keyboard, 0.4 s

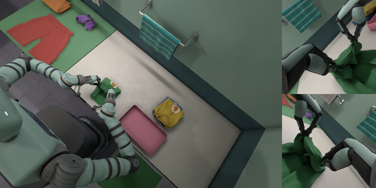R -101 943 308, -4 93 36, 22 -34 91, 0, tips 14 30 104, 18 38 104, 4 35 104. L -183 942 370, 35 93 6, -82 34 -46, 0, tips 14 -30 105, 18 -42 105, 3 -37 105. Base. Camera 1037, 9 95 31, 100 -10 0

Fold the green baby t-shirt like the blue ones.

R> a25 f37 s34 i4 q1 l1 L> a25 f37 s33 i2 e1 l3
